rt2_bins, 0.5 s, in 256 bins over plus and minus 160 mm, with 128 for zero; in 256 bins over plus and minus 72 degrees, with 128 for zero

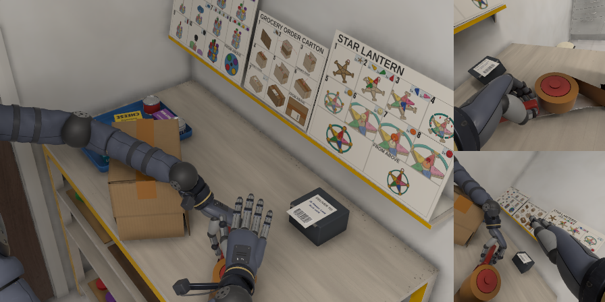R 561 -327 1057, 42 53 -74, 46 58 67, 30, tips 55 104 74, 27 144 97, 4 153 102, -17 145 98, -40 123 85. L 606 -187 884, -15 -30 -94, -87 49 -2, 22, tips 14 -26 124, 21 -63 126, 3 -62 125, -13 -63 120, -29 -64 109. Base. Camera 123 -1054 1993, 38 68 -62, 88 -48 0

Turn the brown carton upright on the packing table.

0 128 128 128 128 128 128 176 128 128 128 128 128 128 128 128 128 128 128 128 128 128 128 128 128 128 128 128 128 136 129 135 128 128 118 128 128 118 128 128 119 129 129 118 128 128 128 128
